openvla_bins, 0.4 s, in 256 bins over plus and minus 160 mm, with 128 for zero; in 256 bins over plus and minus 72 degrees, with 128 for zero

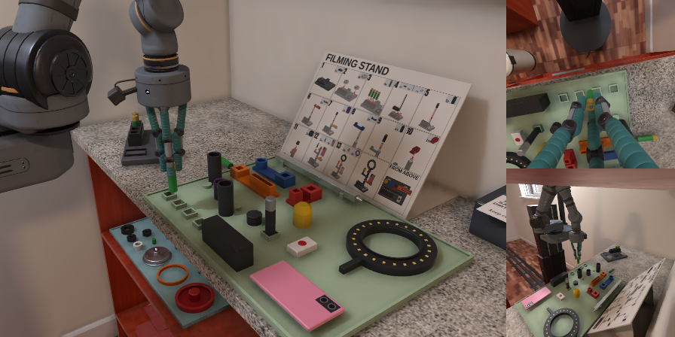R -166 -4 930, 1 90 43, -92 -17 36, 17. Camera 1386, -1 -90 -43

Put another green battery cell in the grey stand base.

100 79 175 128 127 127 24
